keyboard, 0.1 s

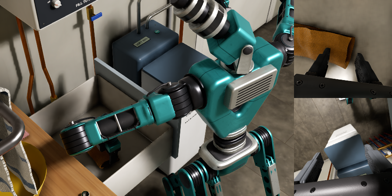R 263 1023 1413, 0 100 0, -84 0 -54, 94. L -144 1363 1047, -7 99 10, 57 12 -82, 57. Camera 2041, 0 71 71, 100 0 0

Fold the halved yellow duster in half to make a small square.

L> f6
